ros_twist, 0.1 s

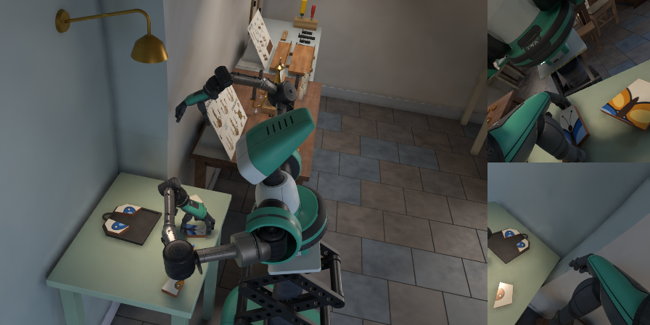R 434 -258 331, -1 0 -100, 100 0 -1, 96, tips 15 -12 123, 21 106 124, 4 106 125, -13 107 122, -28 104 102. L 363 9 16, 1 1 -100, 99 16 1, 89, tips 15 5 124, 24 -98 126, 7 -99 125, -10 -40 66, -22 -39 59. Base. Camera 186 1294 1294, 2 -81 -59, -99 -9 10

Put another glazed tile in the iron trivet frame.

right_twist: {linear: {x: 0.000, y: 0.000, z: 0.000}, angular: {x: 0.00, y: 0.00, z: 0.00}}
right_gripper: {position: 0.096}
right_thumb: {thumb_x: 0.000, thumb_y: 0.000, thumb_z: 0.000}
right_index: {index_x: 0.000, index_y: 0.000, index_z: 0.000}
right_middle: {middle_x: 0.000, middle_y: 0.000, middle_z: 0.000}
right_ring: {ring_x: 0.000, ring_y: 0.000, ring_z: 0.000}
right_little: {little_x: 0.000, little_y: 0.000, little_z: 0.000}
left_twist: {linear: {x: 0.000, y: 0.000, z: 0.000}, angular: {x: 0.00, y: 0.00, z: 0.00}}
left_gripper: {position: 0.082}
left_thumb: {thumb_x: -0.001, thumb_y: -0.059, thumb_z: 0.000}
left_index: {index_x: 0.000, index_y: 0.037, index_z: 0.000}
left_middle: {middle_x: 0.000, middle_y: 0.052, middle_z: 0.000}
left_ring: {ring_x: 0.000, ring_y: 0.000, ring_z: 0.000}
left_little: {little_x: 0.000, little_y: 0.000, little_z: 0.000}
cmd_vel: {linear: {x: 0.000, y: 0.000}, angular: {z: 0.00}}
